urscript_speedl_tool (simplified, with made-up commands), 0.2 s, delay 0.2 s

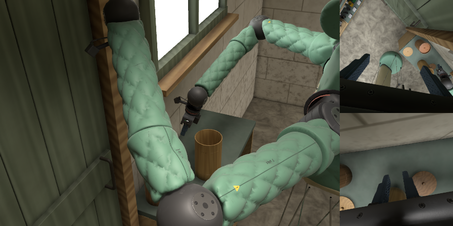R 29 1041 1417, -29 95 10, 35 0 94, 28. L -126 502 875, 0 100 0, -10 0 99, 110. Camera 1220, -2 55 83, 100 4 0

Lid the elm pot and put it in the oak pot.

right: speedl(in_tool([-0.146, 0.141, 0.129, 0.02, -0.01, -0.04]), a=5)
right: rq_move(191)
left: speedl(in_tool([0.000, -0.001, 0.000, 0.00, 0.00, 0.00]), a=5)
left: rq_move(0)
